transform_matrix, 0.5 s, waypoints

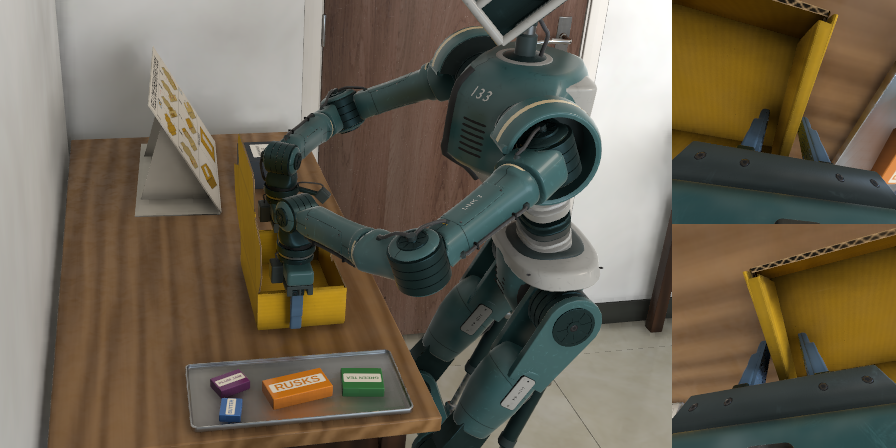R 456 -105 28, 0 0 -100, -7 100 0, 40. L 455 133 27, 1 0 -100, -7 100 0, 40. Base. Camera 639 1604 976, -15 -88 -46, -99 15 4
right matrix: -0.998 -0.070 -0.001 0.456 -0.070 0.998 -0.002 -0.105 0.001 -0.002 -1.000 0.028; gripper: 0.040
left matrix: -0.998 -0.065 0.012 0.455 -0.065 0.998 0.003 0.133 -0.012 0.002 -1.000 0.027; gripper: 0.040
base: 0.000 0.000 0.000

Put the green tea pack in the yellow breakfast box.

right matrix: -0.998 -0.069 -0.004 0.458 -0.069 0.997 0.028 -0.117 0.002 0.028 -1.000 0.111
left matrix: -0.998 -0.062 0.012 0.451 -0.062 0.998 0.005 0.144 -0.012 0.004 -1.000 0.109
